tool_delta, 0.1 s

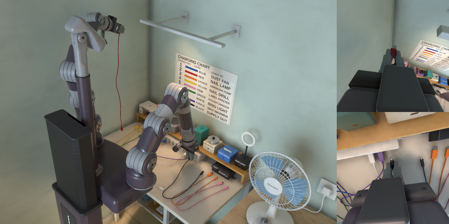R 170 1104 1381, 17 97 17, 72 0 -69, 9. L -225 480 1617, 39 42 82, 87 11 -47, 15. Base. Camera 1154, 2 51 86, 100 -4 0

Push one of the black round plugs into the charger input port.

R500501507500500500491 L500500500500500500485 B500500500
